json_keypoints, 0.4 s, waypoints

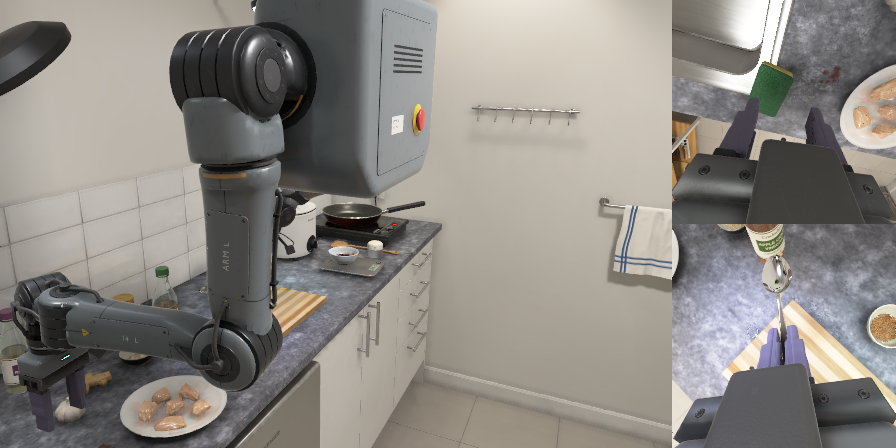R 498 -393 162, 38 45 -81, 80 -60 4, 9. L 410 251 155, 0 0 -100, 8 -100 0, 55. Base. Camera -324 746 708, 40 -87 -28, -91 -42 1
{"right": {"points": [452.5, -446.6, 259.0, 486.8, -384.0, 161.5, 509.7, -401.4, 162.6]}, "left": {"points": [409.4, 250.3, 274.8, 413.1, 213.0, 154.8, 406.9, 288.1, 154.9]}, "base": [0.0, 0.0, 0.000]}

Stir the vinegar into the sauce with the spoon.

{"right": {"points": [505.2, -495.6, 300.5, 517.2, -435.6, 196.8, 536.0, -442.7, 196.8]}, "left": {"points": [409.5, 250.5, 274.8, 413.1, 213.2, 154.8, 406.9, 288.2, 154.9]}, "base": [0.0, -0.1, 0.000]}
